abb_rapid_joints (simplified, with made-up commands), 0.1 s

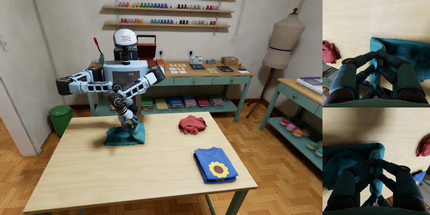R joints 96 30 -91 122 89 -68 4, 366 37 127, 10 37 -92, 1 93 37, 0, tips 18 -9 128, 19 7 128, -19 8 129, -19 -7 128. L joints 111 -4 -118 63 116 -96 148, 491 34 127, -9 37 -93, -1 -93 -37, 0, tips 19 9 128, 19 -7 128, -19 -9 129, -19 8 128. Torso joints 619. Base. Camera 1333 63 788, -84 14 -53, 14 99 4
T_ROB_R: MoveAbsJ [96.1,30.0,-90.8,121.6,88.6,-67.6,4.4], v10, fine, tool0;
T_ROB_R: g_MoveTo 0.0;
T_ROB_R: Set_thumb [18.4,-8.9,128.5];
T_ROB_R: Set_index [18.6,6.6,128.0];
T_ROB_R: Set_middle [-18.6,8.4,128.7];
T_ROB_R: Set_ring [-18.6,-7.1,128.3];
T_ROB_L: MoveAbsJ [111.4,-3.9,-118.4,63.5,116.2,-96.3,148.5], v10, fine, tool0;
T_ROB_L: g_MoveTo 0.1;
T_ROB_L: Set_thumb [18.6,9.3,127.9];
T_ROB_L: Set_index [18.6,-6.9,127.9];
T_ROB_L: Set_middle [-18.6,-9.2,129.0];
T_ROB_L: Set_ring [-18.6,7.5,128.3];
Set_torso [619.2];
Set_base [0.0,0.0,0.0];

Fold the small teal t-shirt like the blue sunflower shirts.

T_ROB_R: MoveAbsJ [96.0,29.8,-90.9,121.5,88.5,-67.6,4.6], v10, fine, tool0;
T_ROB_R: Set_thumb [18.4,12.0,116.4];
T_ROB_R: Set_index [18.6,-24.3,106.0];
T_ROB_R: Set_middle [-18.6,-23.6,105.5];
T_ROB_R: Set_ring [-18.6,24.5,105.5];
T_ROB_L: MoveAbsJ [111.6,-3.5,-118.4,64.1,116.1,-96.3,148.5], v30, fine, tool0;
T_ROB_L: Set_thumb [18.6,-11.3,116.2];
T_ROB_L: Set_index [18.6,23.3,105.8];
T_ROB_L: Set_middle [-18.6,24.1,105.6];
T_ROB_L: Set_ring [-18.6,-24.0,106.3];
Set_base [-0.1,0.1,0.0];
